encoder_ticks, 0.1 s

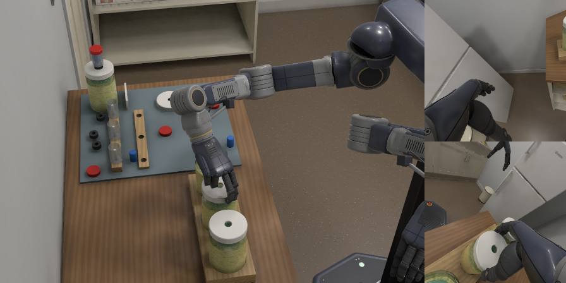R joints 36 77 -57 58 96 -98 -69, 559 -198 1031, 0 0 -100, -3 100 0, 84, tips 14 -2 124, 24 97 125, 6 97 125, -10 43 56, -22 42 50. L joints -59 81 57 138 -77 -97 -50, 356 237 1084, 0 0 -100, -94 -34 0, 96, tips 15 12 123, 21 -106 124, 4 -106 125, -13 -107 122, -28 -104 102. Torso joints 592. Base. Camera 1147 697 2158, -39 -62 -67, -84 54 0
2455,2920,1395,2713,3145,932,1259,84,14,-2,124,24,97,125,6,97,125,-10,43,56,-22,42,50,1374,2965,2696,3613,1169,940,1476,96,15,12,123,21,-106,124,4,-106,125,-13,-107,122,-28,-104,102,592,0,0,2048

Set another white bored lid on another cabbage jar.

2495,2897,1385,2787,3120,996,1376,69,17,37,122,21,76,126,6,77,124,-10,44,55,-22,42,50,1372,2963,2697,3613,1169,940,1478,96,15,12,123,21,-106,124,4,-106,125,-13,-107,122,-28,-104,102,592,0,0,2048
